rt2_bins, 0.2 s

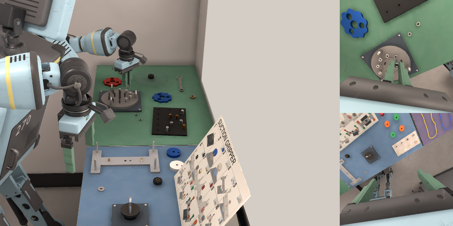R 436 -345 390, 0 0 -100, 0 -100 0, 110. L 258 581 120, 1 0 -100, -41 -91 0, 12. Base. Camera 833 -1208 1047, -18 85 -50, 97 23 4

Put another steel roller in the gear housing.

0 128 128 128 128 128 128 0 98 150 129 129 128 119 255 128 128 128
